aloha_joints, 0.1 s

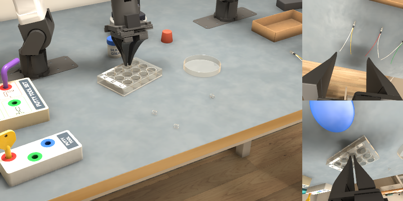R joints 58 -13 136 50 107 70, 184 -121 833, 32 -5 -95, 23 97 3, 6. L joints 1 26 75 81 90 -1, 398 295 912, -3 -1 -100, 4 100 -1, 75. Camera 1064 -676 1386, -69 49 -54, 57 82 2
[0.015, 0.458, 1.301, 1.412, 1.563, -0.024, 1.00, 1.017, -0.234, 2.367, 0.874, 1.874, 1.230, 0.08]

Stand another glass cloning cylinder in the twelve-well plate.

[0.015, 0.458, 1.301, 1.412, 1.563, -0.024, 1.00, 1.017, -0.265, 2.361, 0.884, 1.892, 1.222, 0.08]
